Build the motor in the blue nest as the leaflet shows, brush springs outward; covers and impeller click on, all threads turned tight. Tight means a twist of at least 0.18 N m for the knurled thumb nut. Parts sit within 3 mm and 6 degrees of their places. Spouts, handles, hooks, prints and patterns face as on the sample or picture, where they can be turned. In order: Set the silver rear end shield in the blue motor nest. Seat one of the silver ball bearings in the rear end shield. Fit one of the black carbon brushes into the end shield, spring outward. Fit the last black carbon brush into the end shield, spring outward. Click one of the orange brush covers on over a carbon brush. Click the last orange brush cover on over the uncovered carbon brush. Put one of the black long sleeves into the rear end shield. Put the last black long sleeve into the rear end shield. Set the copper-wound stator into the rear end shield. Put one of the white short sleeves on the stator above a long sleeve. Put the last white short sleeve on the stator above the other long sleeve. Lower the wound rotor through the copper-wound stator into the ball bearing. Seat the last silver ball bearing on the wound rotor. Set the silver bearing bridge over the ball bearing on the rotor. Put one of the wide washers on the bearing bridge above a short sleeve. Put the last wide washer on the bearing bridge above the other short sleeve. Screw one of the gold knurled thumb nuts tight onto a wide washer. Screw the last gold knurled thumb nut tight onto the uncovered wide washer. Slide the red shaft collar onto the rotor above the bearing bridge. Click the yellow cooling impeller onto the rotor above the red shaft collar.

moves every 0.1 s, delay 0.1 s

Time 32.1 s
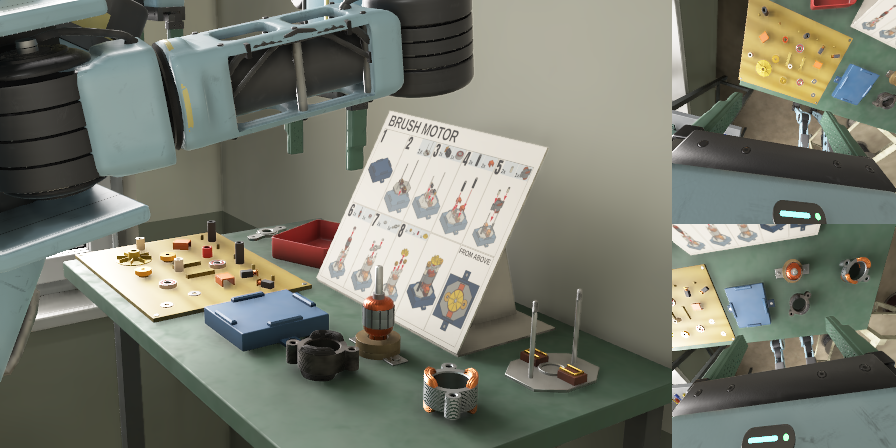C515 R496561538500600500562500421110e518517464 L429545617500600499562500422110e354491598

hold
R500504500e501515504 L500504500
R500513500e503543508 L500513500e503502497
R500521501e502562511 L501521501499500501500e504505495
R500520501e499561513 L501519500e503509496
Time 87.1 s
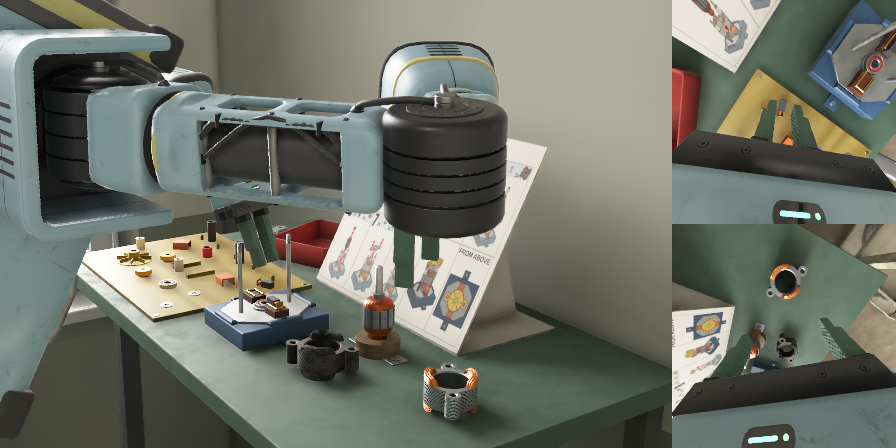C515 R524587507501600501463501407094e521539430 L472616595529594480443500418022e391544643

hold
L500503500
L500507500
L500512500
L500516500
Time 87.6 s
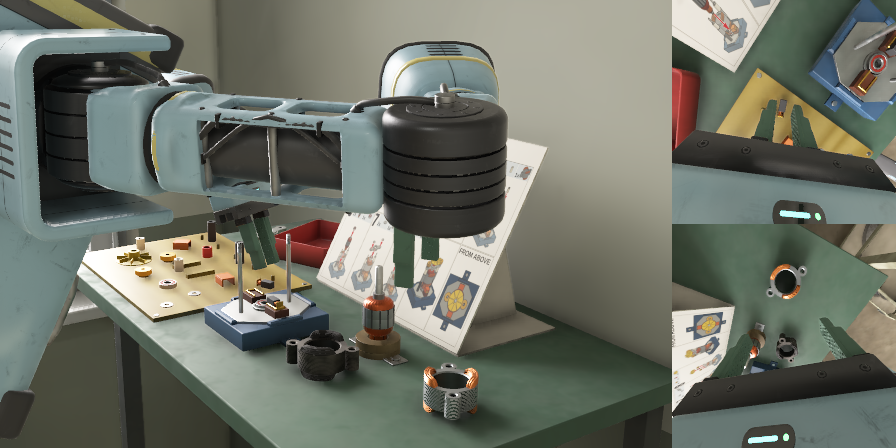C515 R524587507501600501463501407094e521539430 L472617595529594480443500418022e392545643

L500514500
L500509500
L500504500
L500502500
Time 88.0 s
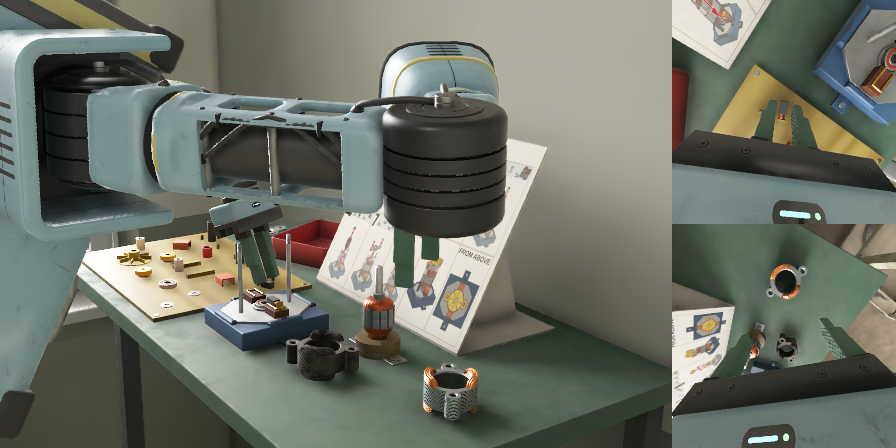C515 R524587507501600501463501407094e521539430 L472623595528594480443500418022e392548643

hold
hold
L500500500500500500487
hold
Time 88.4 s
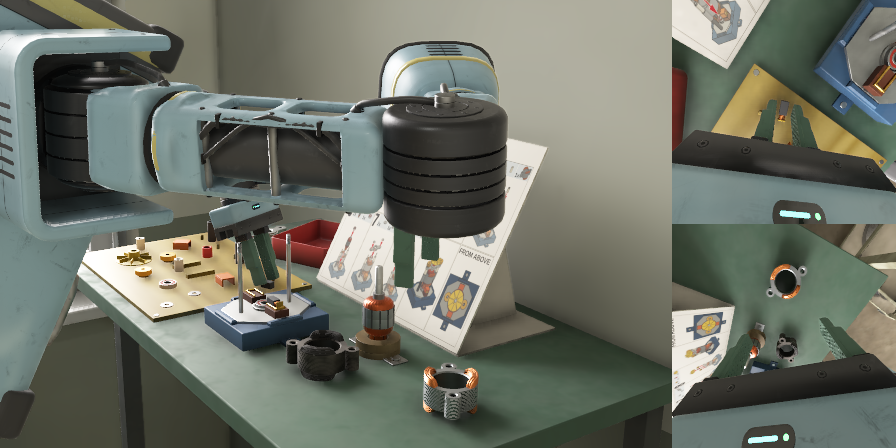C515 R524587507501600501463501407094e521539430 L472623595529594480443500418021e392548643

hold
L500500500500500500497
hold
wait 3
L500490499
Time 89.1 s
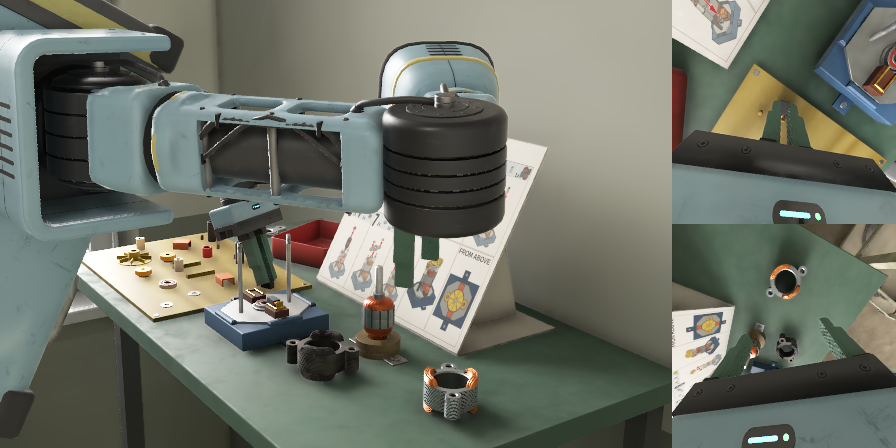C515 R524587507501600501463501407094e521539430 L472623595529594480443500418009e392548643

L500480495500501500500
L500474485500505500500e505485500
L499475473499510500500e512485497
L499483461500515500500
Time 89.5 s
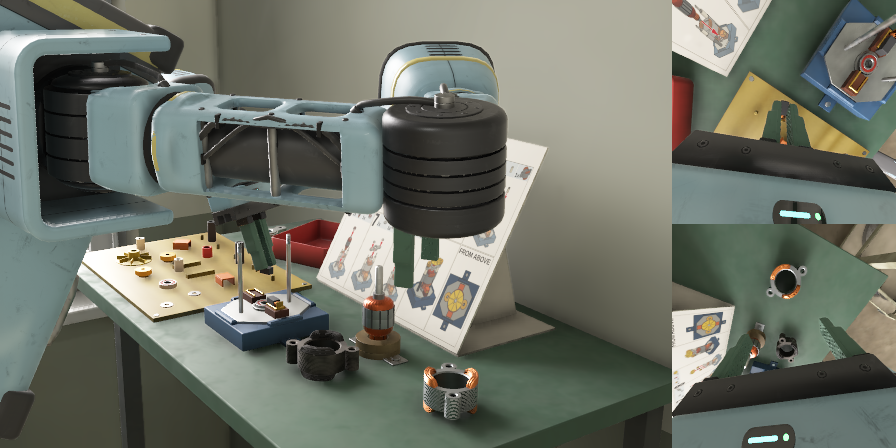C515 R524587507501600501463501407094e521539430 L472613589527594477437499422009e394543642

L499493452500518500500
L498500449500518500500
L498501455500516500500
L498500467500512500500
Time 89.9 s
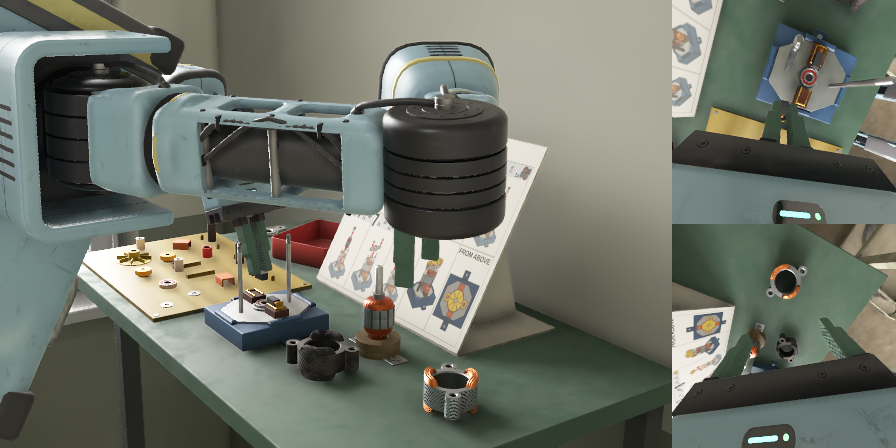C515 R524587507501600501463501407094e521539430 L471612571521594472421500438009e403543639

L499500479499508500500
L500500490
hold
hold
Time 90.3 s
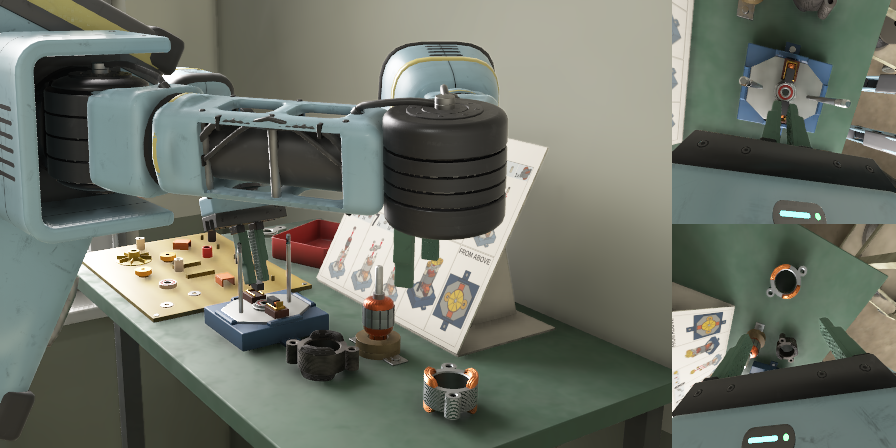C515 R524587507501600501463501407094e521539430 L471612563518593470416499446009e409544635

hold
L500502501
L500503501501500500500
L499506500
L499507500e501501499
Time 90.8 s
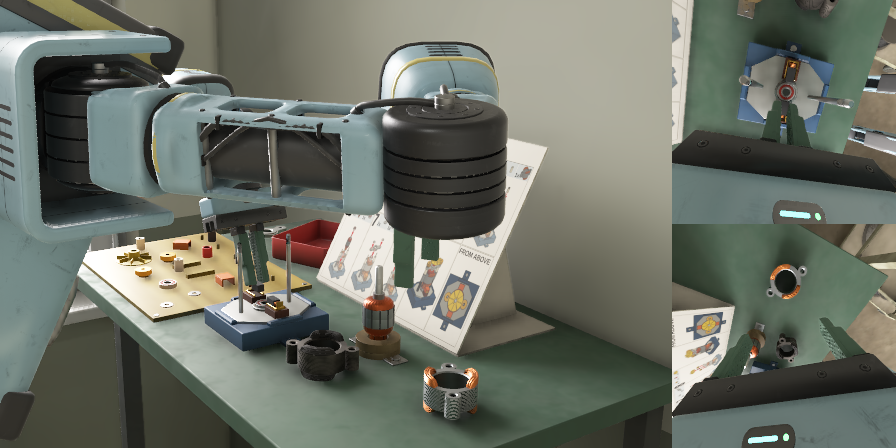C515 R524587507501600501463501407094e521539430 L471613563519594470416500446009e409544635

L500506500e501500499
L500503500
L499502501
L499501502
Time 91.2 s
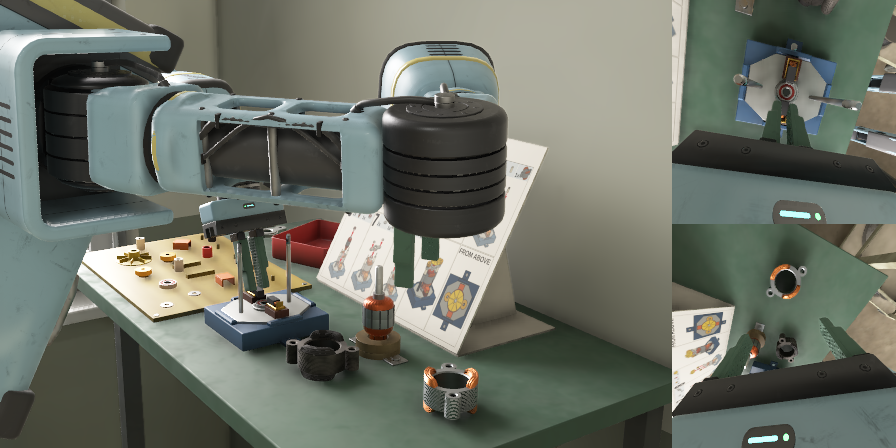C515 R524587507501600501463501407094e521539430 L471614563519594470416500446009e409545635

hold
hold
hold
L500501501500500500507
hold
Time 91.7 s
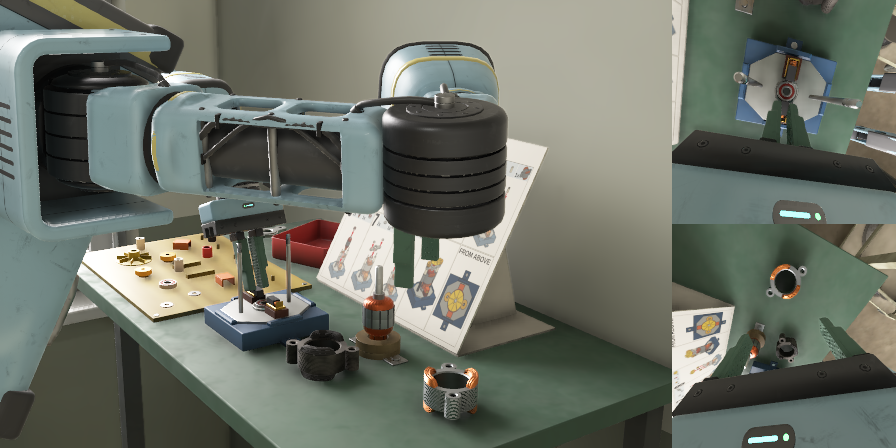C515 R524587507501600501463501407094e521539430 L470614564519594470416500446011e409545635

L500500500
hold
L500499500
L499498501
L496491508503501502500
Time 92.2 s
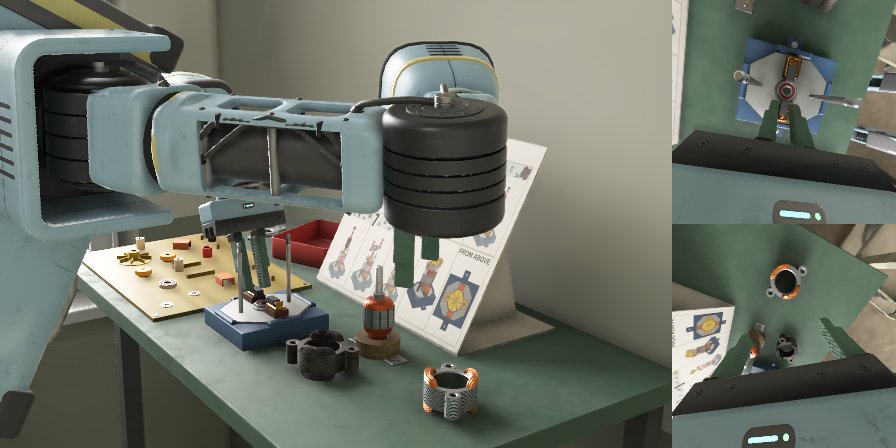C515 R524587507501600501463501407094e521539430 L470614564519594470416500446016e409545635

L491479520508501505500
L485477535513502509500
L478488550518503512500e492471504
L474500559522503513516e491476504
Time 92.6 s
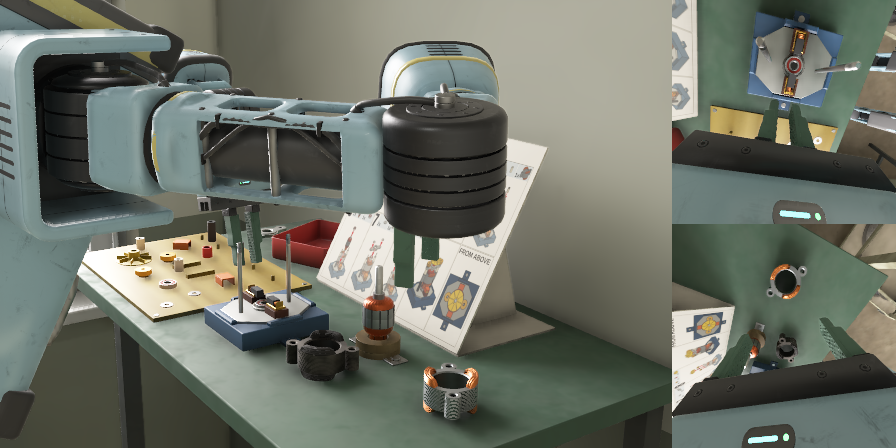C515 R524587507501600501463501407094e521539430 L464607578507599487414499449016e406534637

L474504559522502513500e493481502
L479511548518502511500
L487523532512501508500
L493524517507501504500
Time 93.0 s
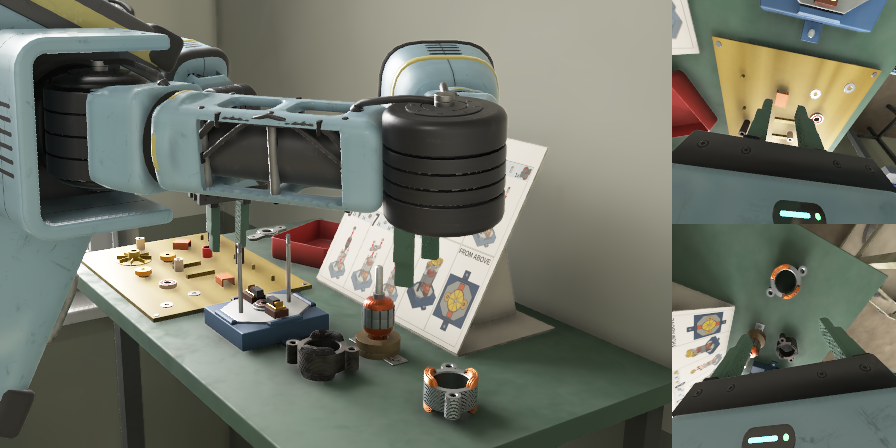C515 R524587507501600501463501407094e521539430 L455612598492599512413499451032e404531638

L497513507
hold
hold
hold
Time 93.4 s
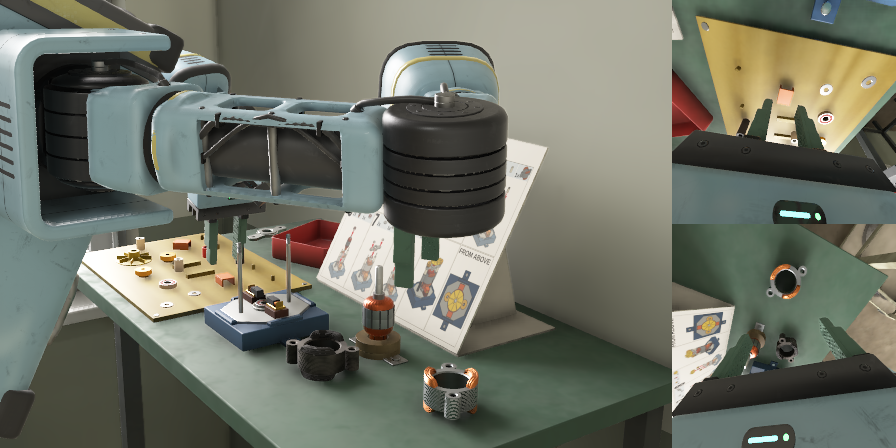C515 R524587507501600501463501407094e521539430 L455615600491598515412499452032e405533638

hold
L500503499500499500500
L500507499
L500513500500499500500
L501516500
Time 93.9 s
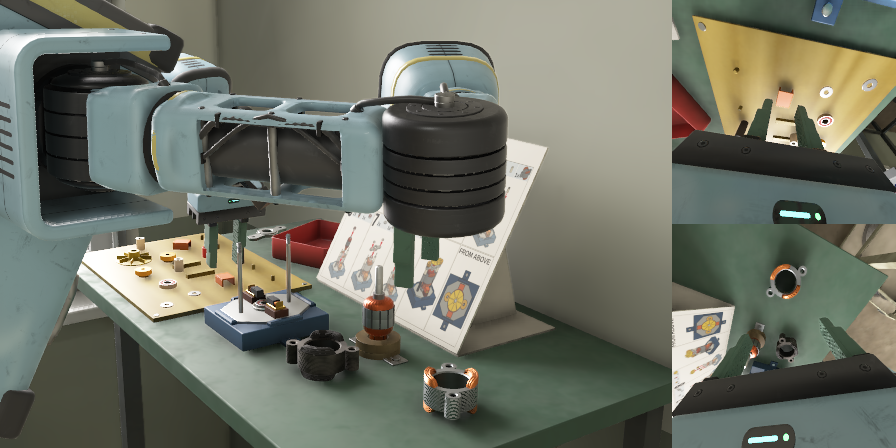C515 R524587507501600501463501407094e521539430 L455618600490598515413499451032e405534637

L500514500
L500509500
L500505500
hold
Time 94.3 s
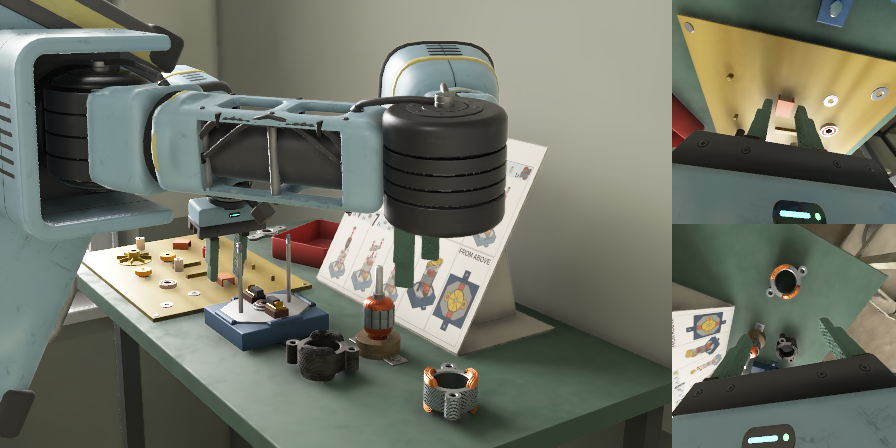C515 R524587507501600501463501407094e521539430 L455623600491598515413499450032e406537637

hold
L500500500500500500477
hold
hold
hold
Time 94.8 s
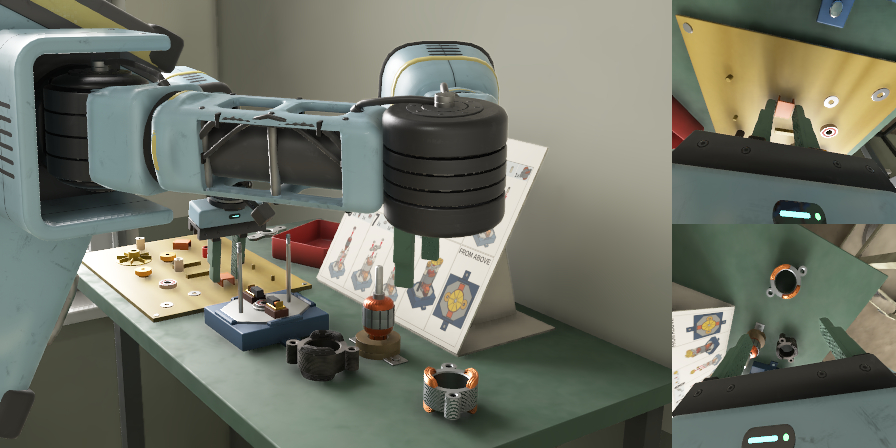C515 R524587507501600501463501407094e521539430 L455623600491598515413499450021e406537637

hold
hold
L500493500
L500484499e501488499
L502469495
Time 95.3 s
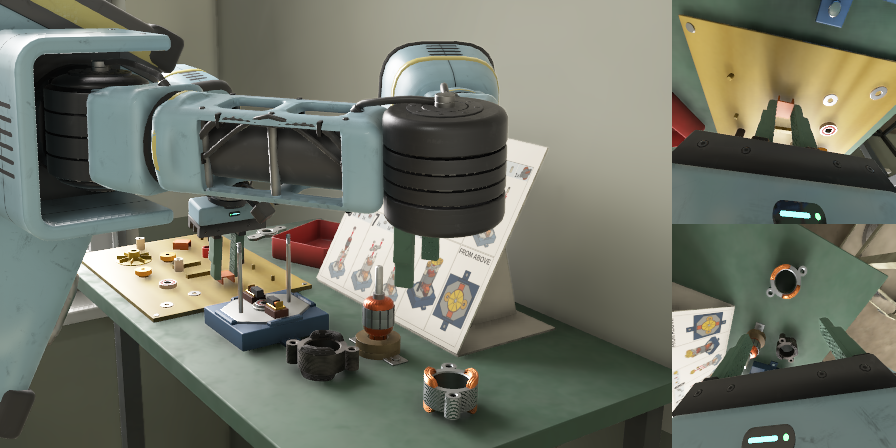C515 R524587507501600501463501407094e521539430 L455621600491598515413499450021e406537637

L506457488
L513448475500499500500
Re500500501 L519448461e526471479
L524452452500499501500e535473470
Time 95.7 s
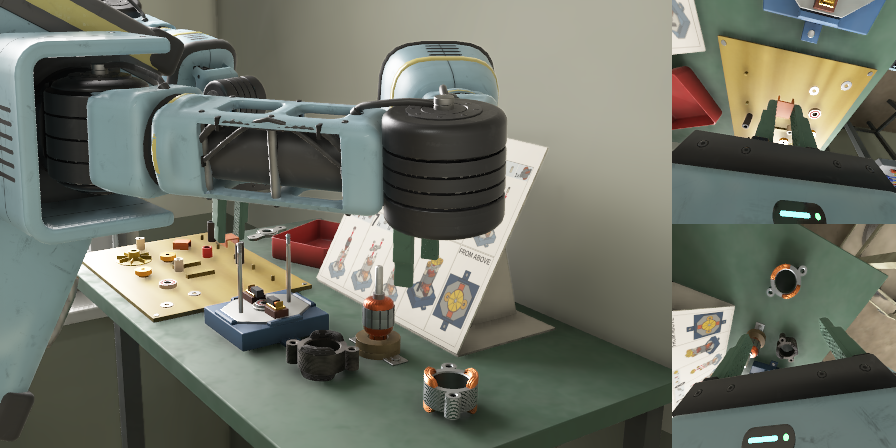C515 R524587507501600501463501407094e521539430 L460599590491598515414500450021e411524633

L526461448500498501500e538480465
L526478447e538490463
L526495447500499500500e539499459
L524515450500499500500e537509459
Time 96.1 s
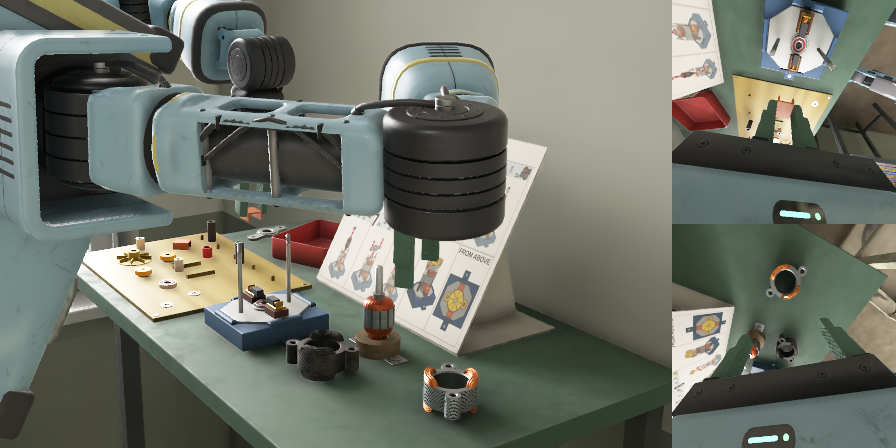C515 R524587507501600501463501407094e521539430 L471589567489598516415499448021e428519616

L522530455
L516541468500499499500
L510544481
L505535492
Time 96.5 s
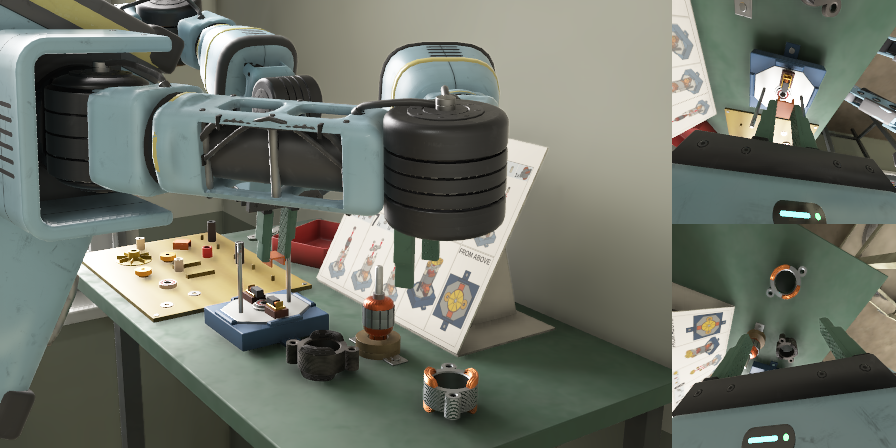C515 R524587507501600501463501407094e521539430 L478604553489598516415499447021e439529603

L501522498
L500510501
hold
hold
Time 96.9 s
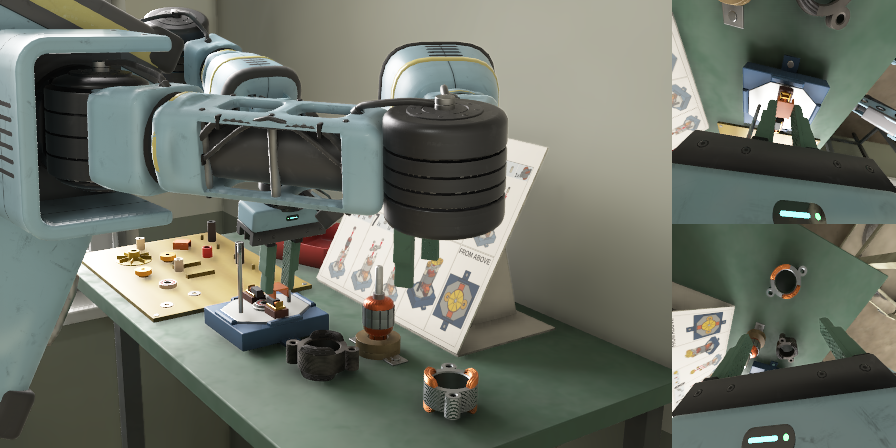C515 R524587507501600501463501407094e521539430 L479610552490598516415500447021e440532602

L500502501
L500503501500499500500
L500505501
L500507500
L500508500
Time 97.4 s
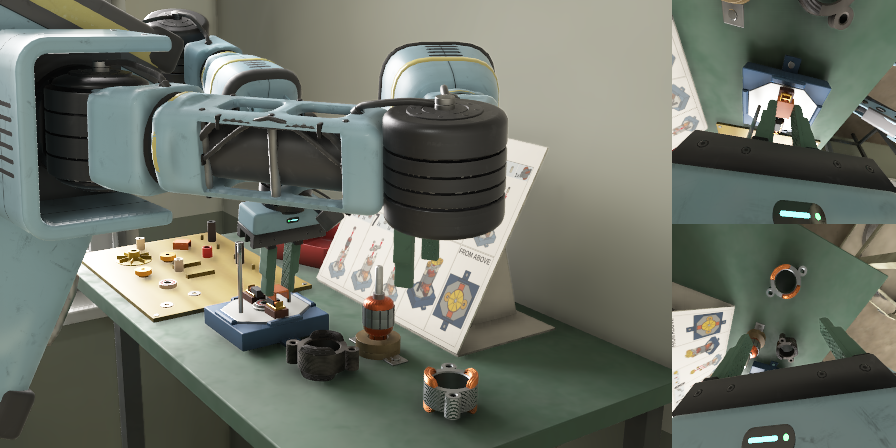C515 R524587507501600501463501407094e521539430 L479611552490598516416500446021e440534603

L500507500e502501497
L500506500
L500504500
hold
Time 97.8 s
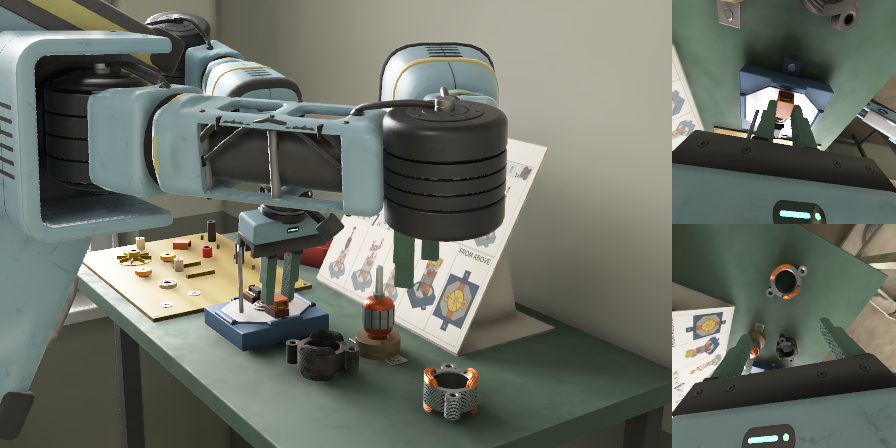C515 R524587507501600501463501407094e521539430 L479614552490598516416500446021e440534602

hold
L499506500500500501500
L499510501
L499514501
L498517501
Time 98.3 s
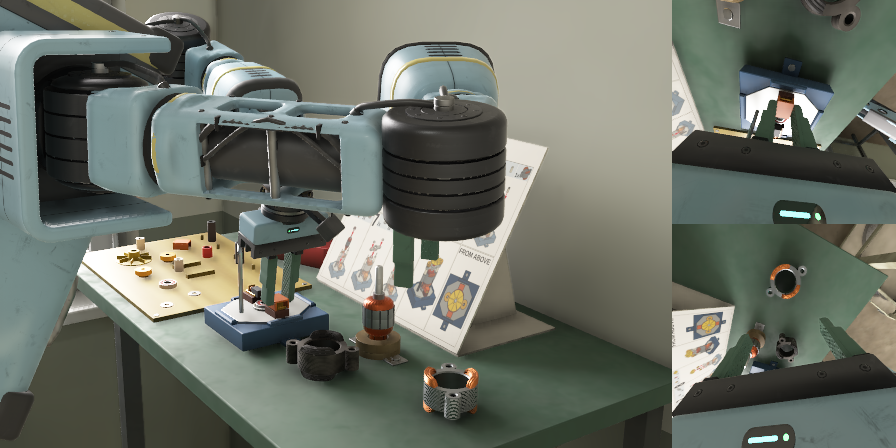C515 R524587507501600501463501407094e521539430 L479614552489598516416500446021e440534602

L498517502
L498517502
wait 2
L499510501
L500505500
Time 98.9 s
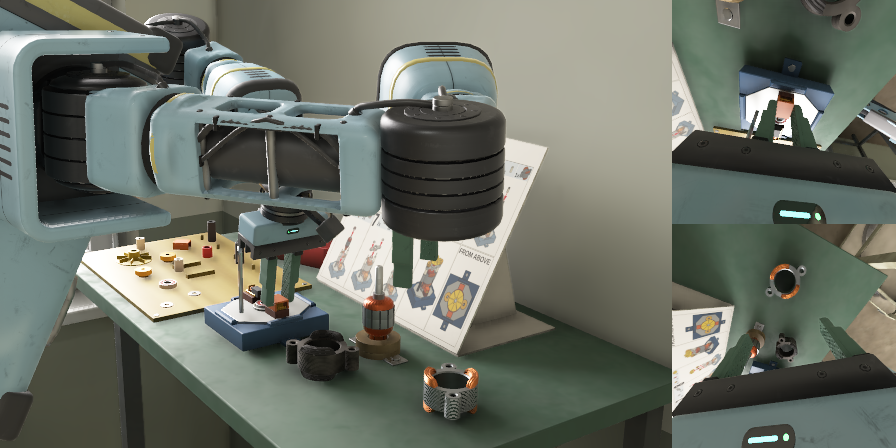C515 R524587507501600501463501407094e521539430 L479614552490598516416500446021e440535602

L500503500500500500500
L500502500500500500510
L500502500500500500507
hold
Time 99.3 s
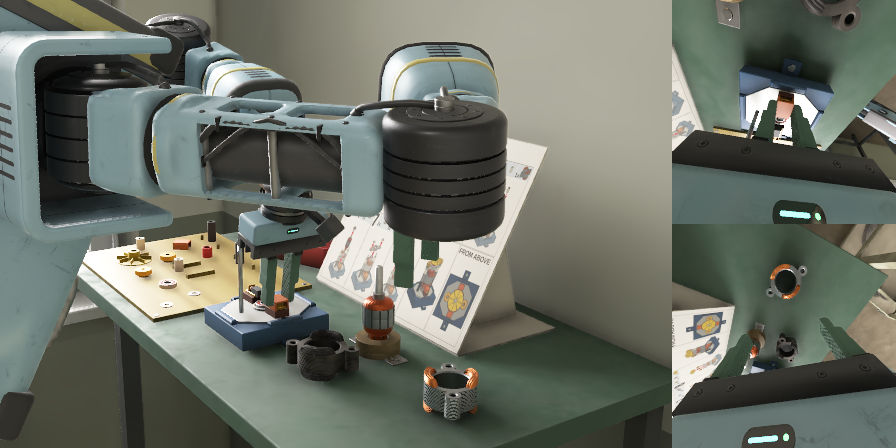C515 R524587507501600501463501407094e521539430 L478615552489598516416500446030e440535602

hold
L500499500
hold
hold
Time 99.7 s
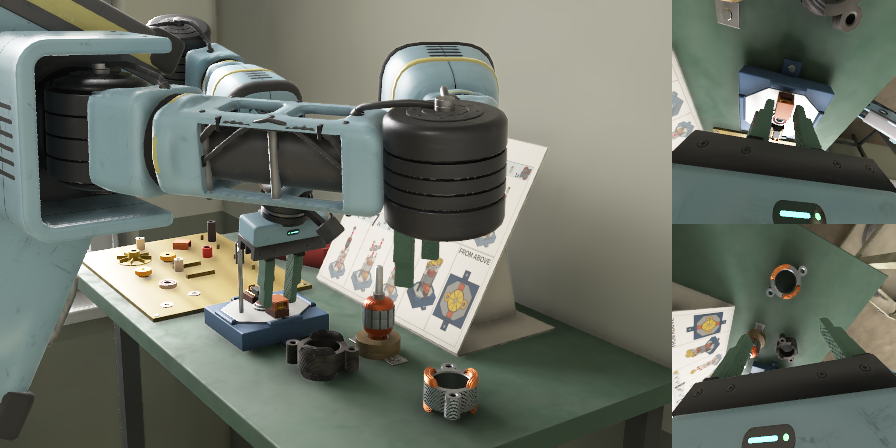C515 R524587507501600501463501407094e521539430 L479615552489598516416500446028e440535602

L500497500
L500492500
L500480500
L500468501e497480502
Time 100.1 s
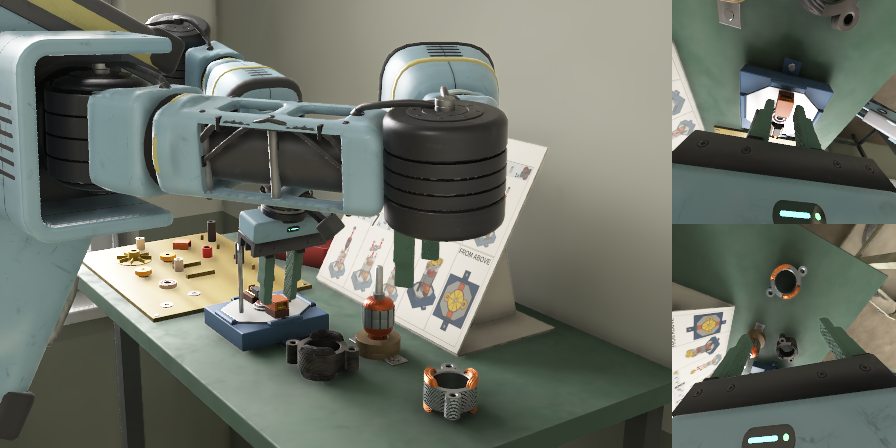C515 R524587507501600501463501407094e521539430 L479612552489598516416500446028e440533602

L498457504500499500500e493471506
L495452509499497499500
L488456520497494498500
L482465533495491497500
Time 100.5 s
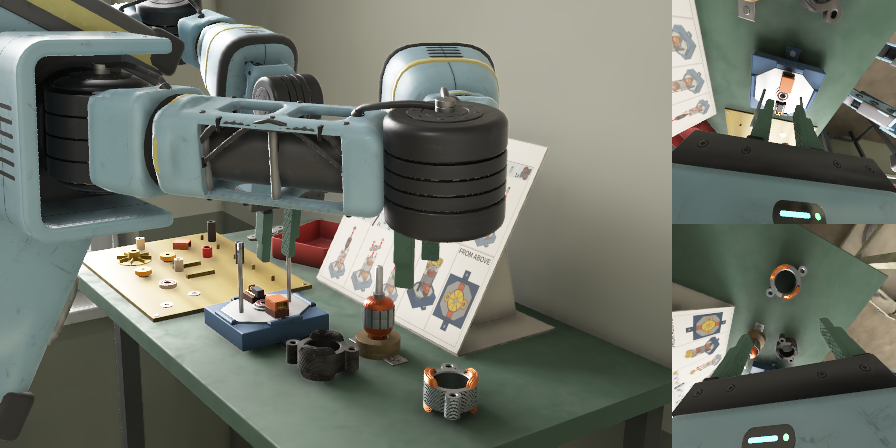C515 R524587507501600501463501407094e521539430 L477594555490598514418500443028e434521609

L478479543494489496500e459489547
L475490547494487495500e452493548
L474497548494486495500
L474500549494486494500
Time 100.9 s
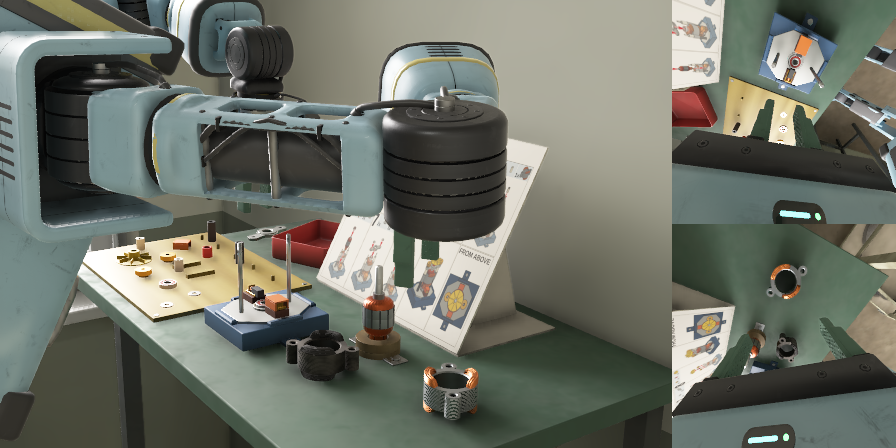C515 R524587507501600501463501407094e521539430 L469586571495600506427500432028e420518624

L475501550495486494500
L474500550495486494505e438508531
L474500550495487494500e435506525
L475500550496487493500
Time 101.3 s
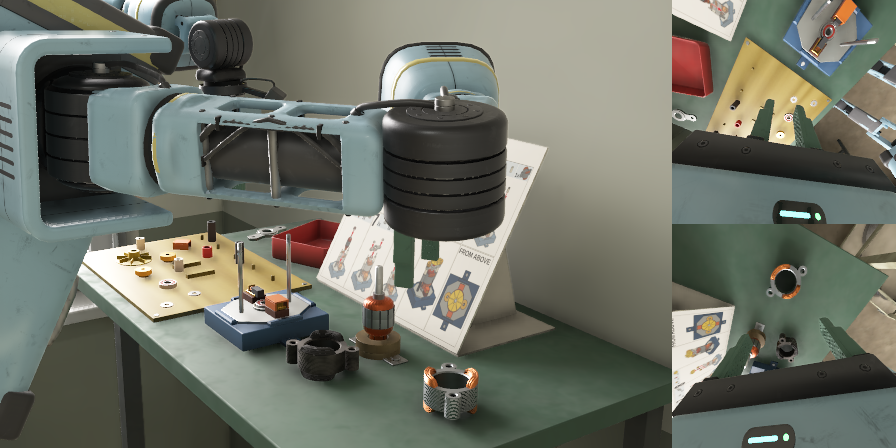C515 R524587507501600501463501407094e521539430 L458586592504600497443500418028e395521640

L475500550497486493500
L475503550497486493500
L475512551497486492500
L475523551497486492500e442519498
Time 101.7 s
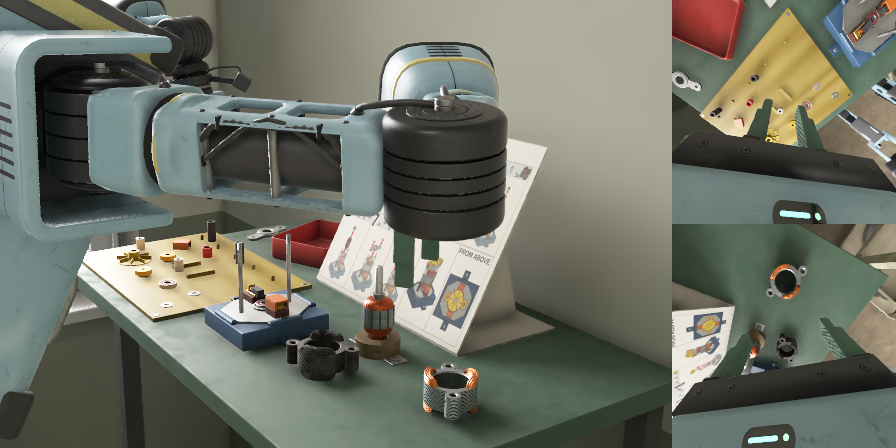C515 R524587507501600501463501407094e521539430 L446586616517598493462500407033e360529647

L474536552498487492500e446519494
Re500497500 L475544550498487492500
L478547544499488494500
L483542536500491495500
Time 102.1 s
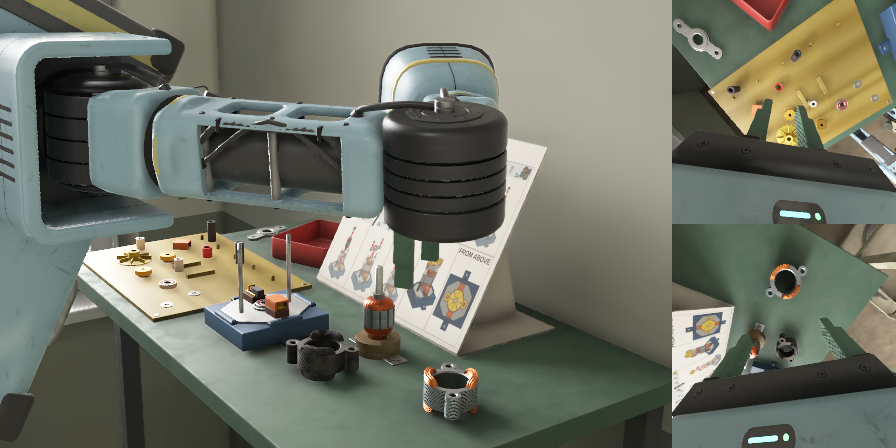C515 R524587507501600501463501407094e521538430 L435602637530595493482499402033e341537643

L489533522500494497500
L495520510500497498500
L499509503
L500503501
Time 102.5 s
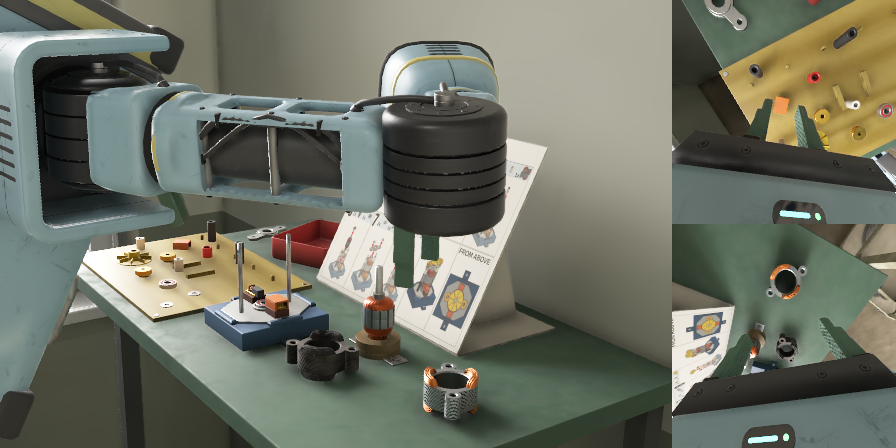C515 R524587507501600501463501407094e521538430 L431615645535594496489499401033e338540642

hold
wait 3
L500500499
hold
L500500499
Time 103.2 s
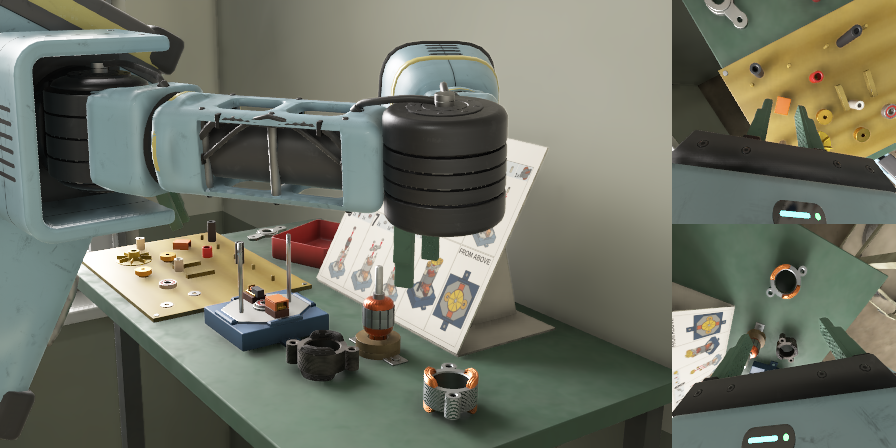C515 R524587507501600501463501407094e521538430 L431615645535594496489500401033e338540642

hold
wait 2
L500503500
L500507500
L500513500
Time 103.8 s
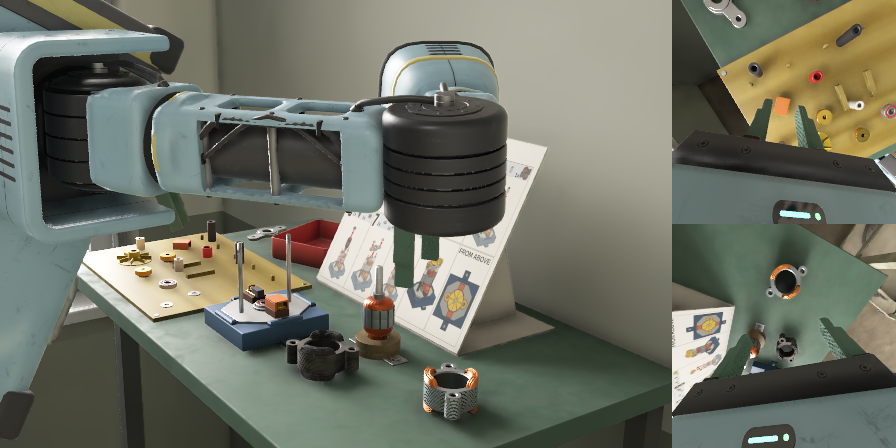C515 R524587507501600501463501407094e521538430 L431616645535594496489500401033e338540643

L500516501
L500514501
L500509500
L500504500
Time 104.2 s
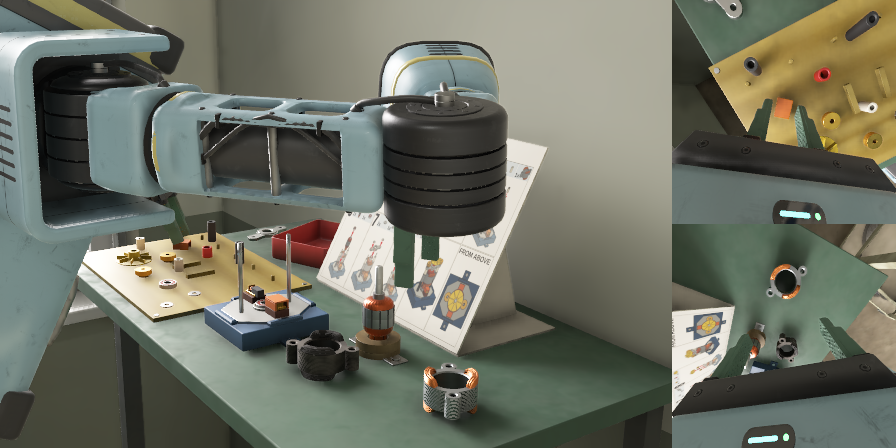C515 R524587507501600501463501407094e521538430 L431622645535594496489499401033e340542643

L500502500
hold
hold
L500500500500499500477
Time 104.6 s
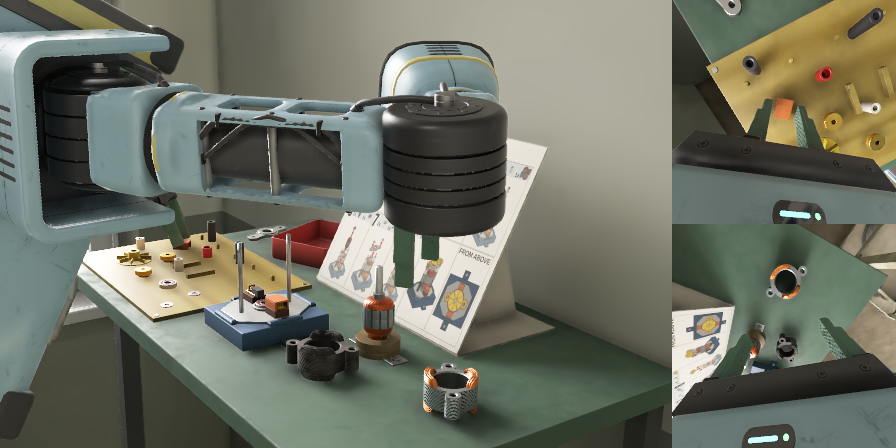C515 R524587507501600501463501407094e521538430 L431622645535594496489500401033e340542643

hold
L500500500500500500500
hold
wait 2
L501491499
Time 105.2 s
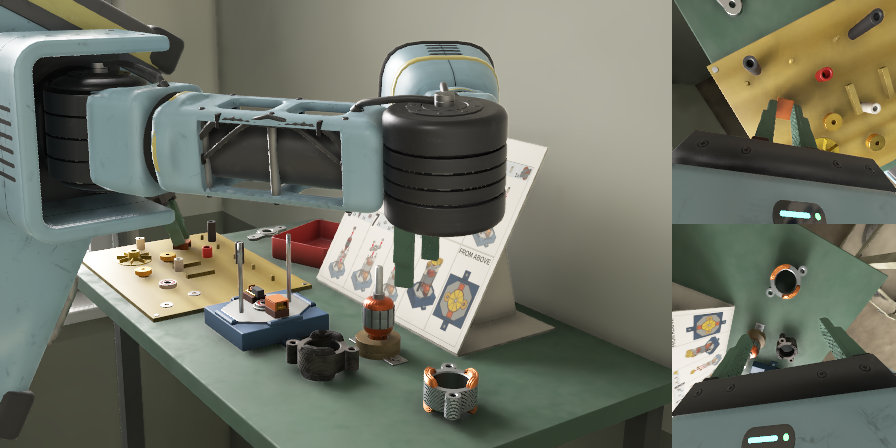C515 R524587507501600501463501407094e521538430 L431622645535594496489500401021e340542643

L502481496500501500500
L507469486500504500500
L513462474500508500500
L520470460500513500500
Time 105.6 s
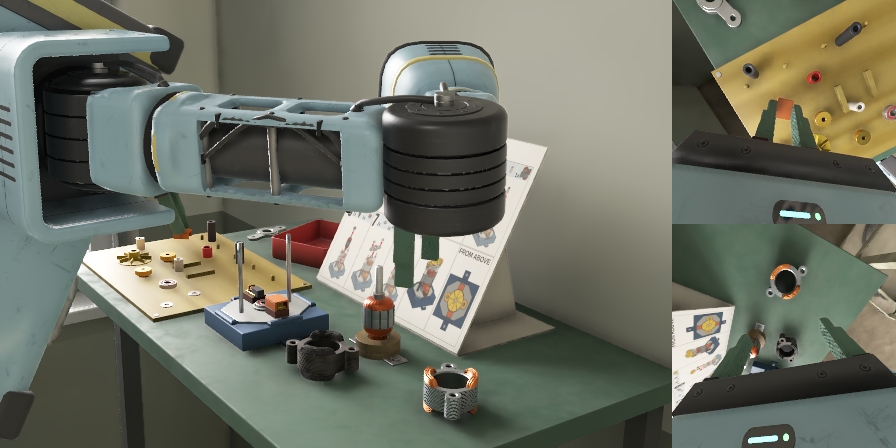C515 R524587507501600501463501407094e521538430 L432615642535594495487500401021e339541643

L525484449500517500500e530494508
L527495444499518500500e538494509
L528499444499518500500e544495508
L528500444499518500500e548497506
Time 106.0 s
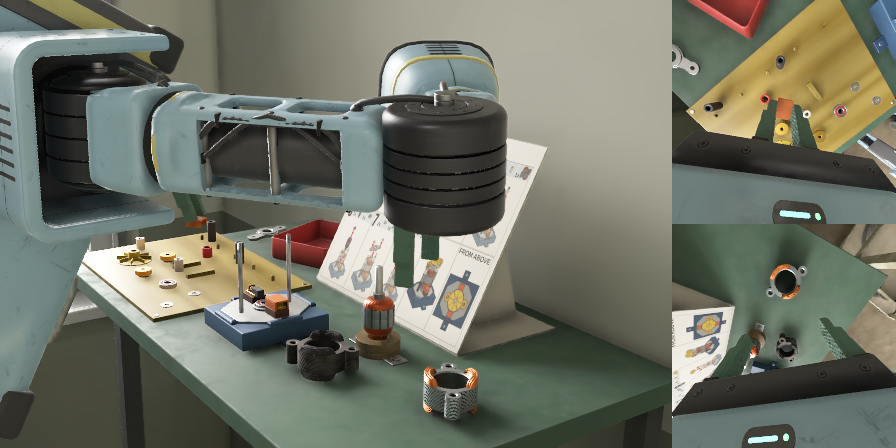C515 R524587507501600501463501407094e521538430 L442606623533594488465500406021e350538646

L528500444500518500500
L527500444500518499500
L527500444500517499500
L526500444499517500500e558499490
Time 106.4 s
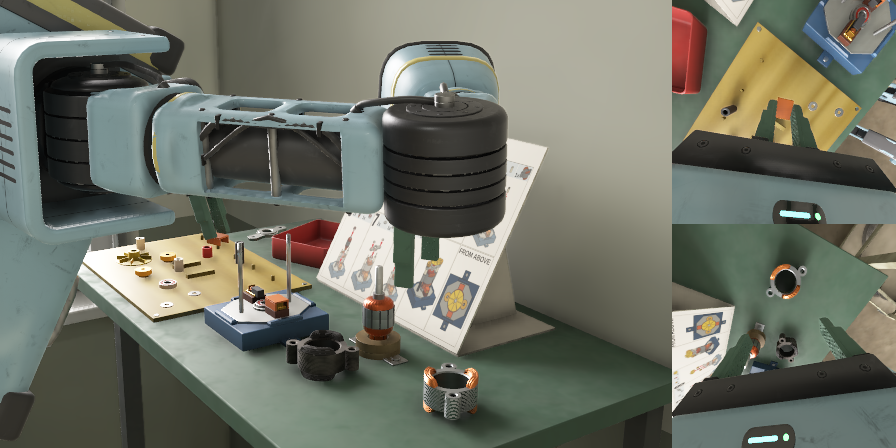C515 R524587507501600501463501407094e521539430 L455606596528594478439500421021e378538646

L526500445499518500500
L525500448500517500500
L523501453500515500500
L516506466499511500500
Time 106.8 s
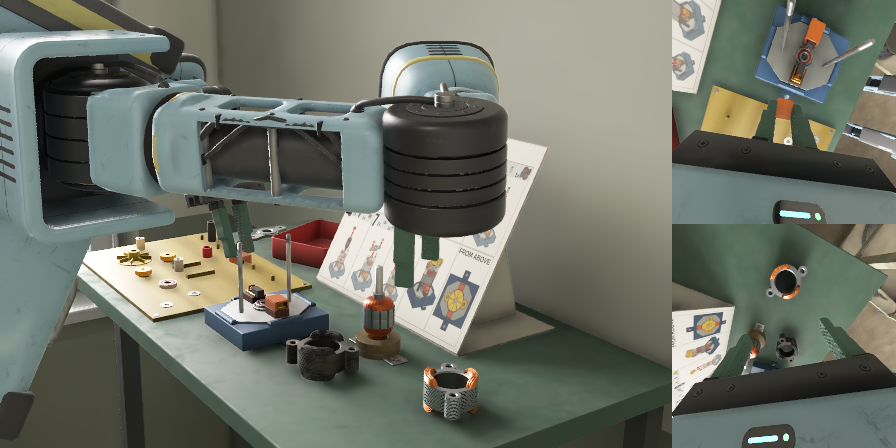C515 R524587507501600501463501407094e521539430 L466606573521594472421499439021e402538639

L509510479499506499500e519506490
L504508491500503499500
hold
hold
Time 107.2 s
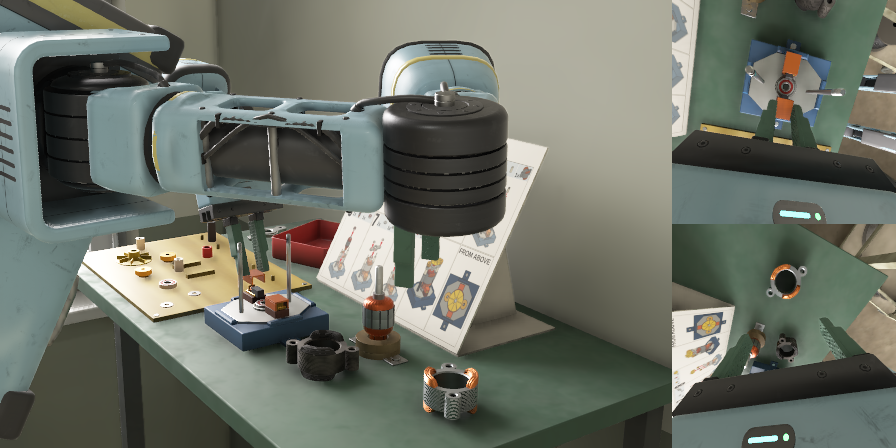C515 R524587507501600501463501407094e521538430 L470609565519593470416499446021e407540636

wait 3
L500500501
hold
L500500501
hold
hold
L500501500
L500502500
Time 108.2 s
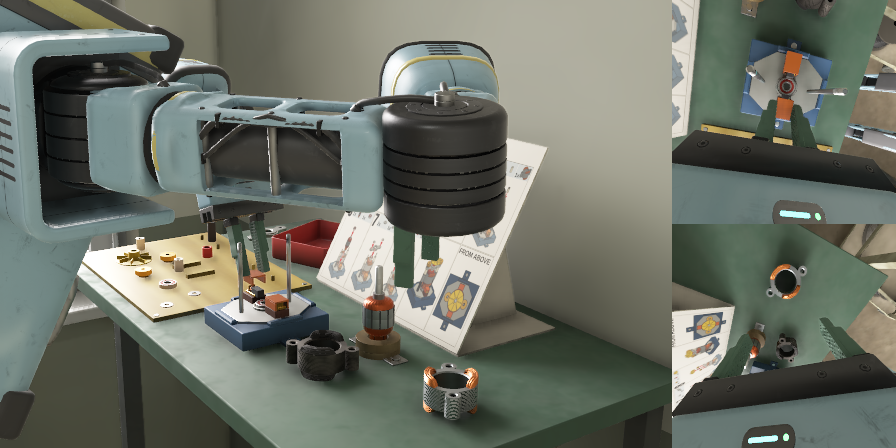C515 R524587507501600501463501407094e521538430 L470609565519593470416499446021e407540636

L500505500
L500507500
L500508500
L499508500
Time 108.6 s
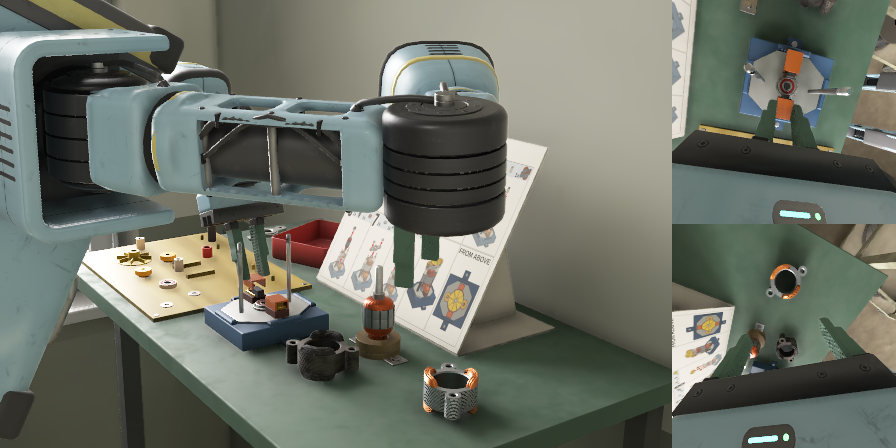C515 R524587507501600501463501407094e521538430 L470611565519594470416499446021e407541636

L499506500
L500503500
L500502500
hold
